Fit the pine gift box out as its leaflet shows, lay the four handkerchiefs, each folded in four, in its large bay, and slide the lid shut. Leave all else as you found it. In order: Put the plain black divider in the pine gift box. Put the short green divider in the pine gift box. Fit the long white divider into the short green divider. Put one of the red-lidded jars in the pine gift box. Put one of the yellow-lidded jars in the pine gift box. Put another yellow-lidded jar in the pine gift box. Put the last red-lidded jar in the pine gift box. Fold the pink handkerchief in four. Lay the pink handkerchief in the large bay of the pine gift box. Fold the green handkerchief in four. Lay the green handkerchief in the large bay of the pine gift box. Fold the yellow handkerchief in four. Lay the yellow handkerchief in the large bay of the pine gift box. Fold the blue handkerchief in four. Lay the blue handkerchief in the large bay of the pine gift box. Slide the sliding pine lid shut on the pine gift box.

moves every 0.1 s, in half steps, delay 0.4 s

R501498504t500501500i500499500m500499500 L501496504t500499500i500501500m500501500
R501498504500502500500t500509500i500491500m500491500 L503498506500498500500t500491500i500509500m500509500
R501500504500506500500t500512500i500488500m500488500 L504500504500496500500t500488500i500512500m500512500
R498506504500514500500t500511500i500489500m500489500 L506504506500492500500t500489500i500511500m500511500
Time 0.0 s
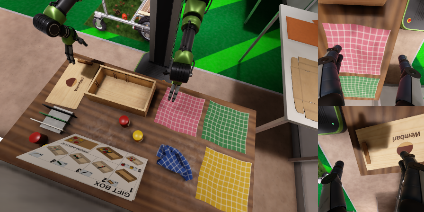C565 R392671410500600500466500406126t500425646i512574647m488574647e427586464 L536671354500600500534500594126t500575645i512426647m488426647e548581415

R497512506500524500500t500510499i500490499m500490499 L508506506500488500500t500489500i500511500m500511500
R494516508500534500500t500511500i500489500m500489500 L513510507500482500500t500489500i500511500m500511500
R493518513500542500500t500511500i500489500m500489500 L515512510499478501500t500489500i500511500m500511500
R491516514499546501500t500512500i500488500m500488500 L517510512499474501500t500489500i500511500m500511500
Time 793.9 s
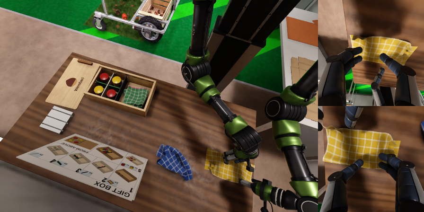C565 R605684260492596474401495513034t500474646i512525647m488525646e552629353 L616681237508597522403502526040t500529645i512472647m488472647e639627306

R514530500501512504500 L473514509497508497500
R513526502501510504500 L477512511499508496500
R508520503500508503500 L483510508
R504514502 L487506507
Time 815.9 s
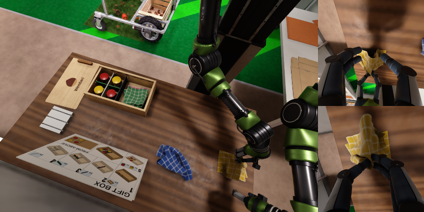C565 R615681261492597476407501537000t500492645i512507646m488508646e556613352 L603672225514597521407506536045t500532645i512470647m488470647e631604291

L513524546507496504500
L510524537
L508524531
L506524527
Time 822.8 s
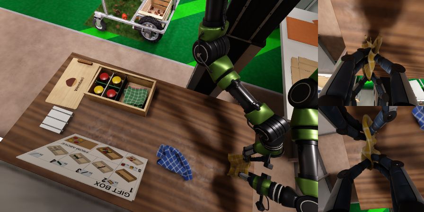C565 R614665261492597476407501537000t500492645i512507647m488508646e556597352 L609670244509596528405500532000t500510646i512495648m488496647e636595305

R488450517500494500500 L485446517501498499500
R481448521501494501500 L478444524
R472448532 L472444532
R467448537 L467446537500498500500
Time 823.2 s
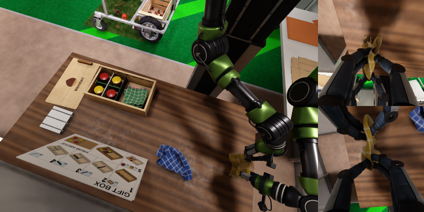C565 R614661262491597475406501535000t500492645i512507647m488508646e555597354 L608665245509596528405500532000t500510646i512495648m488496647e636596307

R465452539500498500500 L467450537
R469460535 L471458533500498500500
R478470526500498500500 L478468526
R485480517 L485480517
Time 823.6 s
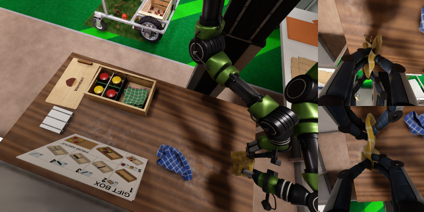C565 R611653264492597475405500532000t500492645i512507647m488508646e552598357 L606657248509596528405500532000t500510646i512495648m488496647e636597311

L493490510
hold
hold
R498498504
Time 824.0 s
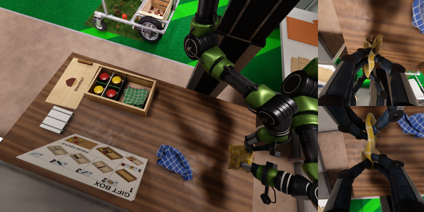C565 R606646270492597475405501531000t500492645i512507647m488508646e548600362 L601649253509596528405500531000t500510646i512495648m488496647e636598315

hold
hold
B499498500
L499498501 B498493500
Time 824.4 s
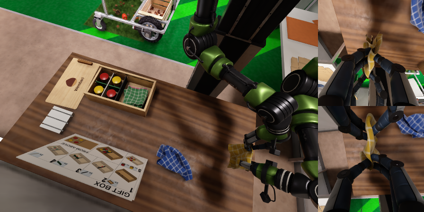C565 R606645271492597475405500531000t500492645i512507647m488508646e548600363 L600648254509596528405500531000t500510646i512495648m488496647e636599316

B496485500
B493477500
B490469500
B489462500
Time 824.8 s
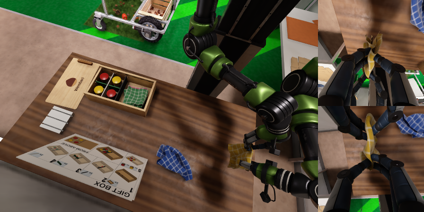C565 R605645271492597475405500531000t500492645i512507647m488508646e547600363 L600648254509596528405500531000t500510646i512495648m488496647e636599316

B487456500
B485451500
B484446500
B483441501
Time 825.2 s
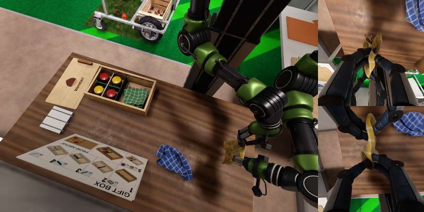C565 R598645276492597476405500531000t500492645i512507647m488508646e540600370 L593649260509596528405500531000t500510646i512495648m488496647e628599322

B481437501
B480435500
B480433500
B480431500
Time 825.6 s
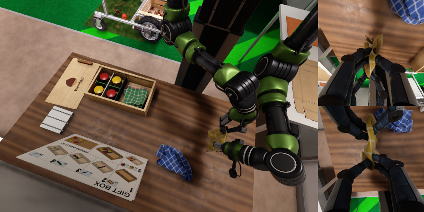C565 R580645290492597475405500531000t500492645i512507647m488508646e522600382 L575648273509596528405500531000t500510646i512495648m488496647e611599335

B479431500
B479432500
B480433500
B481436500
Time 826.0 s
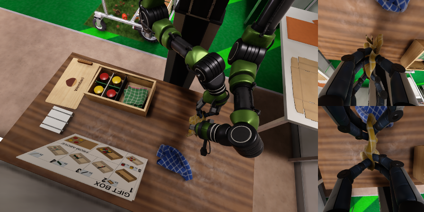C565 R557645308492597475405500530000t500492645i512507647m488508646e499600400 L552648291509596528405500531000t500510646i512495648m488496647e588599353

B482439500
B483443500
B484448500
B486454500
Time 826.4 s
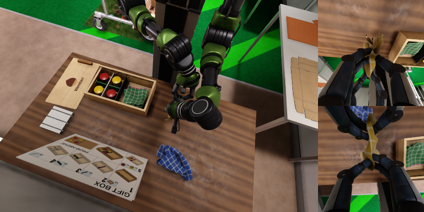C565 R532645326492597475405500530000t500492645i512507647m488508646e475600418 L527648309509596528405500531000t500510646i512495648m488496647e563599371

B488459500
B490466501
B492473501
B494481500
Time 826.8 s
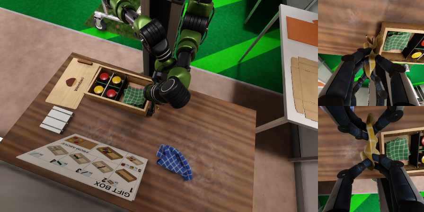C565 R511644342492597475405500530000t500492645i512507647m488508646e454600434 L506648325509596528405500531000t500510646i512495648m488496647e542599387

B497488500
hold
hold
B500500500
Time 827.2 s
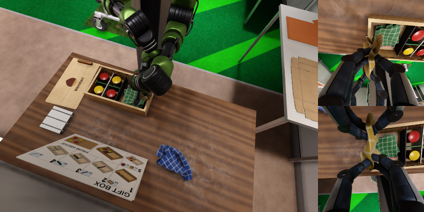C565 R499644351493597475405500530000t500492645i512507647m488508646e441600443 L493648334509596528405500530000t500510646i512495648m488496647e530599396

hold
hold
hold
hold
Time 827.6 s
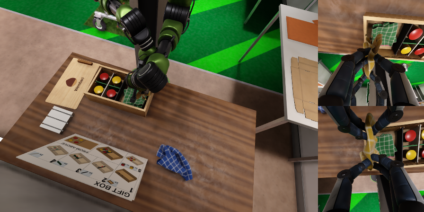C565 R496644353492597475405500530000t500492645i512507647m488508646e439600445 L491648336509596528405500530000t500510646i512495648m488496647e527598398

hold
hold
hold
hold
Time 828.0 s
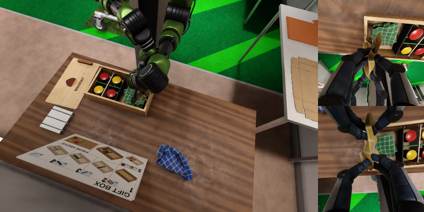C565 R497645353492597475405500530000t500492645i512507647m488508646e439600445 L491648336509596528405500530000t500510646i512495648m488496647e527599398

hold
R491498508 L491498508
R481498512 L483498511
R464500520 L466500519
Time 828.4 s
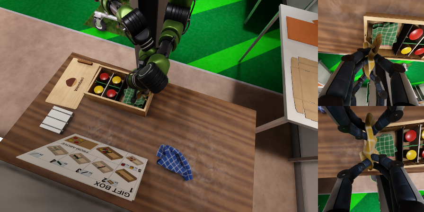C565 R497645353492597475405500530000t500492645i512507647m488508646e439600445 L491648336509596528405500530000t500510646i512495648m488496647e527599398

R448500527 L447500526
R430502536500498500500 L428500535500498500500
R416500542 L416500542
R408500546 L408500546
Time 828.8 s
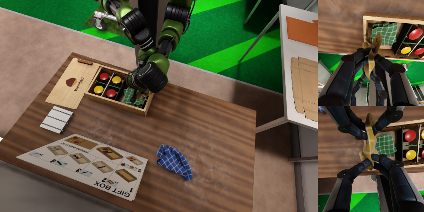C565 R496645353492597475405500530000t500492645i512507647m488508646e438600446 L490648337509596528405500530000t500510646i512495648m488496647e527599398

R407502547 L407500547499498501500
R407502547 L407500547
R408502546501498501500 L410500547
R411504543 L411502543
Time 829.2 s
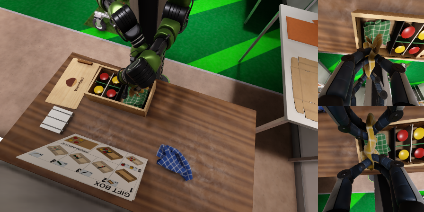C565 R486645358493597475404500530000t500492645i512507647m488508646e433601453 L480649341509596528405500530000t500510646i512495648m488496647e525599400

R414506540 L416506539501498501500
R418510536 L420508535
R423512532 L424512531
R430518528 L429516529
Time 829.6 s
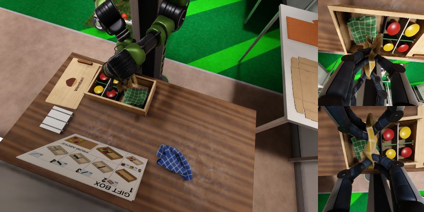C565 R470645366493597475404501529000t500492645i512507647m488508646e427601465 L465649349509596528404501529000t500510646i512495648m488496647e522599402

R439522525 L437522524
R466532516 L466532516
R496540507 L494540506
R521542496 L521542496
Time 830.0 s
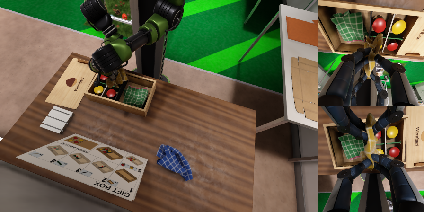C565 R456647372493597476404500529000t500492645i512507647m488508646e427600475 L451650355509595528404501529000t500510646i512495648m488496647e517598401

R537540492 L536540491
R544536488 L541534488
R547532488 L544530488
R550528488 L544526488
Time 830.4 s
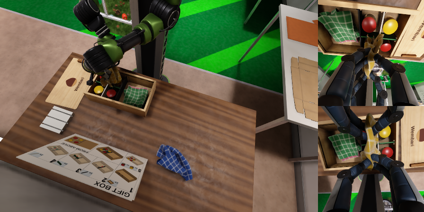C565 R449651375493597476404500529000t500492645i512507647m488508646e428599479 L443655358509595528404500529000t500510646i512495648m488496647e514597400

R550526488 L547524488
R550524488 L547524488
R551524487499500499500 L547524488
R550524488 L547522488499500499500
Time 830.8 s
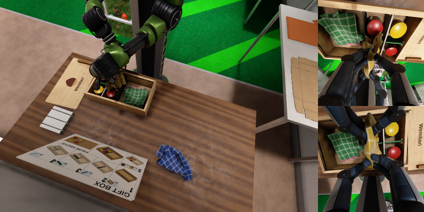C565 R455658373492597476404500529000t500492645i512507647m488508646e427600476 L449661356508596528404500529000t500510646i512495648m488496647e517598401

R551524490497500497500 L547522488497500497500
R553522489499500496500 L547520488499500496500
R550522488497500494500 L547522488499500496500
R548522487499500493500 L546520487497500494500
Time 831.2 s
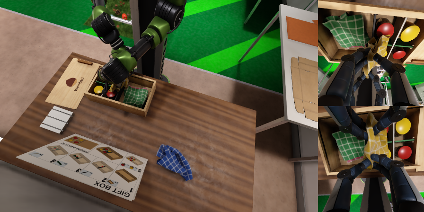C565 R463662370492597476404500529000t500492645i512507647m488508646e426601471 L457666354508596528404500529000t500510646i512495648m488496647e519599402

R547524488499498493500 L544520488497500494500
R546524490497498491500 L541520488497500491500
R544522491496500490500 L540520490497500491500
R541522491496500490500 L537520490497500489500
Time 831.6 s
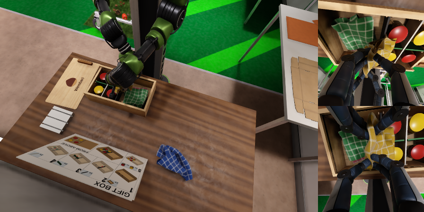C565 R471666368494597475404501529000t500492645i512507647m488508646e427601467 L465670351510596528404502528000t500510646i512495648m488496647e522599402

R540524492497500489500 L536520491496500490500
R537524492497500489500 L531520492496500490500
R533526494497500489500 L527522494496500490500
R528524495497498491500 L524522494496500490500
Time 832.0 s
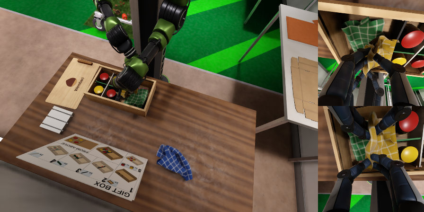C565 R479671365498596474404506529000t500492645i512507647m488508646e428601463 L472673349514595527404506528000t500510646i512495648m488496647e523599402

R526524495497498491500 L521520493497500491500
R523524498497498491500 L520522495497500491500
R520526498497500491500 L517520495497500491500
R517524498497500491500 L514520495497500491500
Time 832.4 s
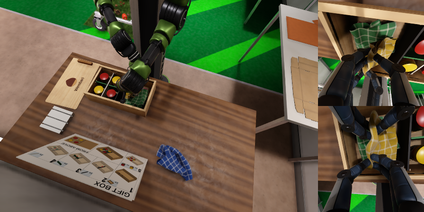C565 R485675364504596472405512529000t500491645i512507647m488508646e430602459 L478677348519595525405512528000t500510646i512495648m488496647e523599402

R516520499 L511516495496500493500
R513516499497500494500 L509512497
L506508497497500497500
R504506502
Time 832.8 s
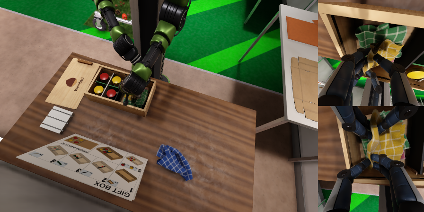C565 R489679362508595471405517528000t500491645i512507647m488508646e431602457 L482681347524594524406517528000t500510646i512495648m488496647e523599401

hold
hold
hold
hold
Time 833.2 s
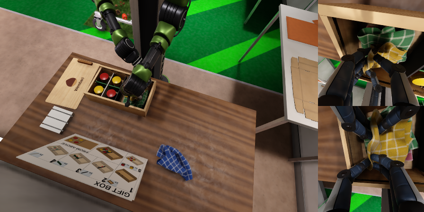C565 R491682362511595470406520528000t500491645i512507647m488508646e432601455 L484684346527594522406520528000t500510646i512495648m488495647e523599401

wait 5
R501500504500500497500 L497498500500500497500
R501500504500500494500 L497500500499500496500
R501504504499500490500 L497504500497498491500
R501508504496498484500 L497506500495498486500
R501510504495498483500 L497508500495500483500
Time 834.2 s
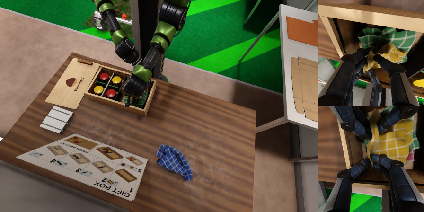C565 R491683362511594469406520528000t500491645i512507647m488508646e432601455 L484684346527594522406521528000t500510646i512495648m488495647e523599400

R500512506493500481500 L494508500493500481500
R501510504495500480500 L496508498493500481500
R500512506495500480500 L496508498493500481500
R501508504496500484500 L496506498495500486500
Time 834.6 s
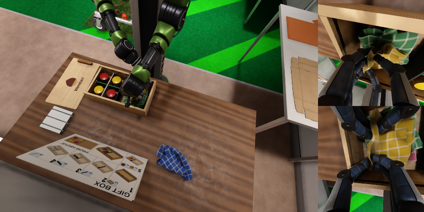C565 R492683362516594469407525528000t500491645i512507647m488508646e432601455 L484685346531592521407525528000t500510646i512495648m488495647e522599400

R501506504496500487500 L496504498496498490500
L497502500497498494500
hold
R501500504
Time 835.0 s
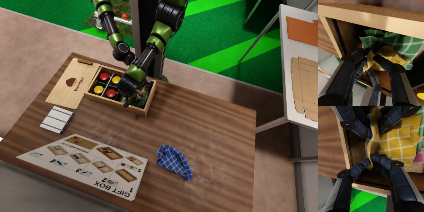C565 R492685362526590466411536527000t500491645i512507647m488508646e431602456 L485687346541589519411536527000t500510645i512495648m488495647e519598398

hold
hold
R501498501500500500500 L500498503500500500500
hold
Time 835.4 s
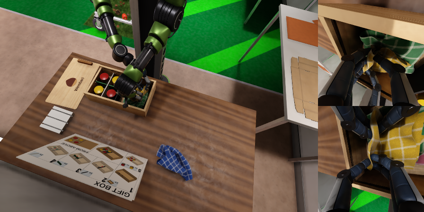C565 R492686362530588464413541527000t500491645i512507647m488508646e431602456 L485688346546587518412540526000t500510645i512495648m488495648e518597398

hold
hold
L500498503
hold
hold
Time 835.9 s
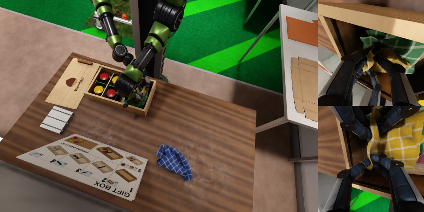C565 R492686362530588464413541527000t500491645i512507646m488508646e431602456 L485688346546587518412541526000t500510645i512495648m488495647e518597398

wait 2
Rt500521488i500483492m500484493 Lt500477488i500521489m500518490
Rt500510494i500493496m500494497 Lt500488494i500509494m500507495
Rt500496499i500505500m500505500 Lt500503498i500493497m500493498
Rt500490500i500511500m500510500 Lt500509500i500487498m500487499
Rt500489501i500512501m500511501 Lt500512501i500486499m500487500
Ri500508501m500508501 L501500501t500509502i500490501m500491501
Rt500497500m500503500 Lt500503501i500496501
